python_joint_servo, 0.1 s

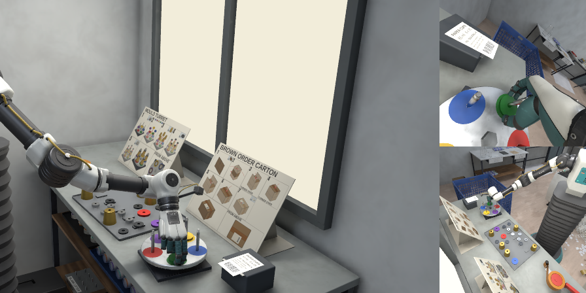R joints 6 49 55 16 -84 110, 244 -725 69, 0 1 -100, -64 -77 -1, 42, tips 15 14 125, 24 72 126, 6 72 125, -10 41 61, -22 40 55. Torso joints 438. Base. Camera -786 -1403 827, 84 45 -31, 49 -87 7
arm.servo_j([0.108, 0.862, 0.957, 0.284, -1.469, 1.922])
arm.gripper.move(0.042)
arm.move_thumb(0.015, 0.014, 0.125)
arm.move_index(0.024, 0.072, 0.126)
arm.move_middle(0.006, 0.072, 0.125)
arm.move_ring(-0.010, 0.041, 0.061)
arm.move_little(-0.022, 0.040, 0.055)
torso.move(0.438)
base.move(0.000, 0.000, 0.000)

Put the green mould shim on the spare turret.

arm.servo_j([0.111, 0.857, 0.948, 0.276, -1.460, 1.924])
arm.gripper.move(0.028)
arm.move_thumb(0.015, 0.020, 0.125)
arm.move_index(0.024, 0.069, 0.125)
arm.move_middle(0.006, 0.069, 0.124)
arm.move_ring(-0.010, 0.041, 0.060)
arm.move_little(-0.021, 0.040, 0.056)
